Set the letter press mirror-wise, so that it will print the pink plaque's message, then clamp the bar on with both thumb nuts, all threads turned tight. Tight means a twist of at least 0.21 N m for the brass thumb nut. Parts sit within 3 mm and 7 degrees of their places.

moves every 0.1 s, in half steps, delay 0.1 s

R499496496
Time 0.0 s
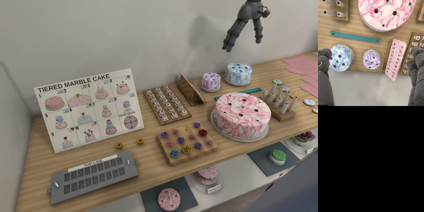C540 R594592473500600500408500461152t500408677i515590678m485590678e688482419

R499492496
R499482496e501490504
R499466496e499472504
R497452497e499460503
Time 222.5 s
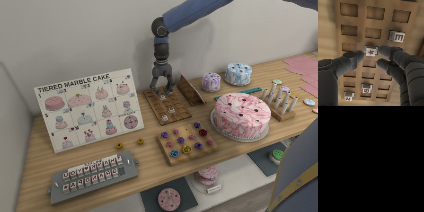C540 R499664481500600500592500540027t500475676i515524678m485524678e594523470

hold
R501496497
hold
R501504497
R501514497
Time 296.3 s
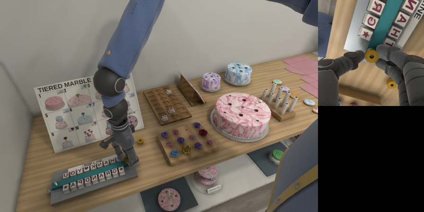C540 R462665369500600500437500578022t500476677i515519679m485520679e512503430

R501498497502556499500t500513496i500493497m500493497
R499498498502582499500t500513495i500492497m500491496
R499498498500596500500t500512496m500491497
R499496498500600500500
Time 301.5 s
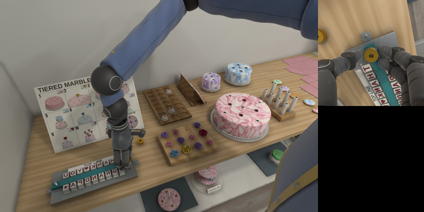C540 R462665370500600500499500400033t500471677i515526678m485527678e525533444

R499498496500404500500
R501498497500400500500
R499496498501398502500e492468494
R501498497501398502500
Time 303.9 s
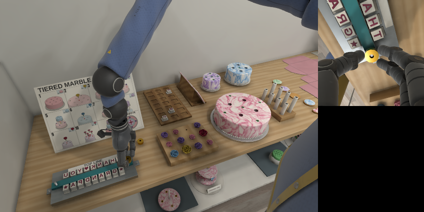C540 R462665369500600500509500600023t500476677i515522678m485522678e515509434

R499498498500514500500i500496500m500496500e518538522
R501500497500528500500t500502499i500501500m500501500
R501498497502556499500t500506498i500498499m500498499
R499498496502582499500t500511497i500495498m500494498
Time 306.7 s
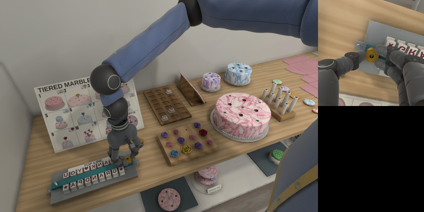C540 R463665370501600500415500447017t500478676i515517677m485518677e530547446

R497496497501498502500t500505498i500497499m500497499e498488501
R497496497501494502500t500499500i500501500m500501500e494474500
R497496497500492500500t500499500i500502500m500502500e491468499
R499496496500486500500t500498500i500503500m500503500e494470500
R499496498500456500500t500497500i500504500m500504500
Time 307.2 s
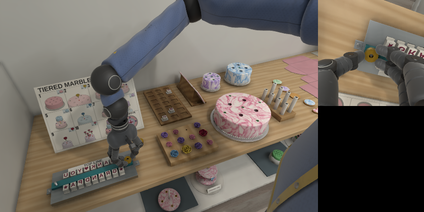C540 R462665370500600500417500445020t500476677i515519678m485519677e529543446

R499498498500422500500t500496499i500507500m500506500
R499496498500404500500t500495500m500506501e493472498
R501498497500400500500
R499496498500400500500t500500501i500502500
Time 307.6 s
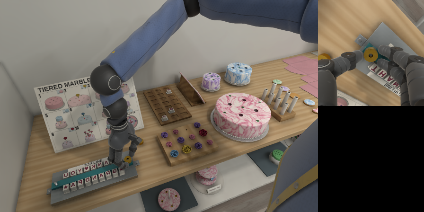C540 R462665370500600500452500412031t500471676i515525678m485524677e527537445

R501498497500400500500t500501500e492476494
R499496496501400502500
R499496498501400502500t500501500e487468494
R501500497500402500500
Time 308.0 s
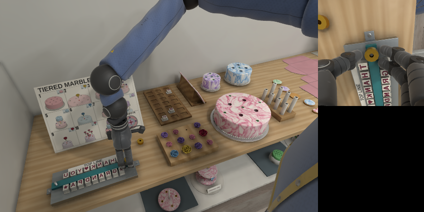C540 R462665370500600500523500403033t500471677i515526678m485526678e525531444

R501496497500432500500
R501496497500472500500e506512504
R501502497
R501506497
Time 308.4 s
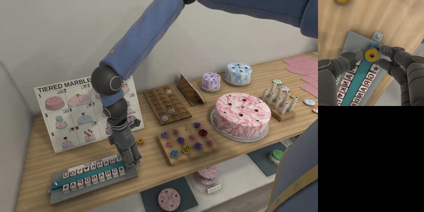C540 R462665370500600500567500425032t500472677i515527678m485526678e523528443

hold
hold
hold
hold
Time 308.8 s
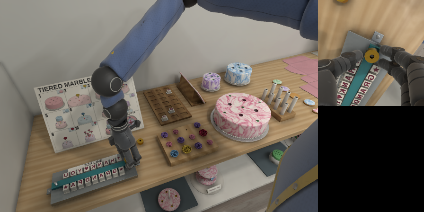C540 R462666370500600500566500425032t500472677i515527678m485526678e524530443

Rt500505500i500496500m500495500
R504498499
Rt500505500m500495500
Rt500505500i500496501m500495500
Rt500501500i500496501m500495500
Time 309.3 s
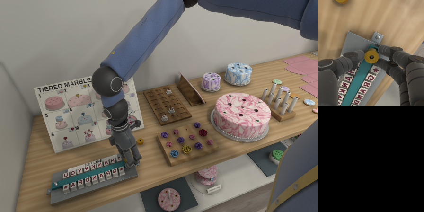C540 R462666370500600500566500425024t500476677i515523678m485522678e524530443

Ri500495500m500499500
Ri500494500
R501498497500502500500i500494500
R501498497500508500500t500507497i500496498m500494498
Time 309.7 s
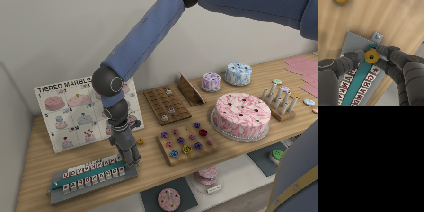C540 R462666370500600500566500425021t500476677i515519679m485520679e524530443

R499498498500514500500t500517493i500489495m500487495
R499498498500518500500t500522491i500486493m500483494
R501496497500520500500i500486494
R501496496500520500500t500521491i500485494m500484494
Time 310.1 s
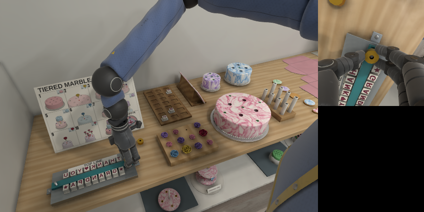C540 R462666370500600500559500419016t500479676i515517678m485518677e524531444

R501496496502520499500t500523490i500483493m500482493
Rt500526488i500481492m500480492
Rt500527487i500480491m500479491
hold
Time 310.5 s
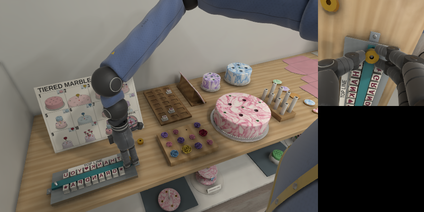C540 R462666370500600500549500413015t500479676i515516678m485517677e524532443

hold
R501496497500512500500
R501496497500520500500
R501496497500516500500
hold
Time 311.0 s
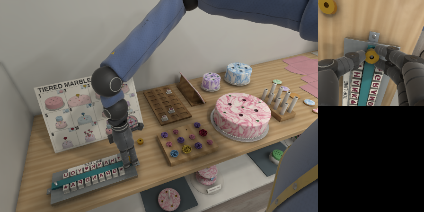C540 R462666370500600500543500410015t500479676i515516677m485517677e525533444

hold
R501496496501510502500
R501496496500520500500
R501496496500516500500
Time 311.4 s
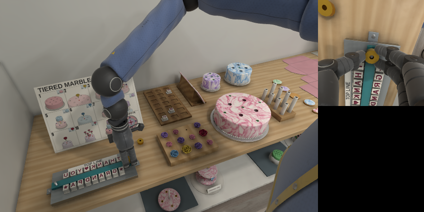C540 R462666370500600500539500408015t500479676i515516677m485517677e525534444

hold
hold
R501496496502512499500
R501496497502520499500
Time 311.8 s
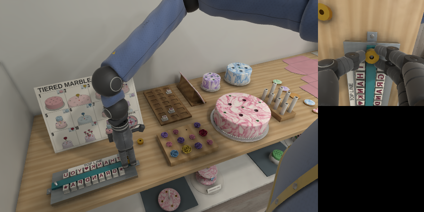C540 R462666370500600500533500405015t500479676i515516677m485517677e526534444

R501496497500516500500
hold
hold
hold
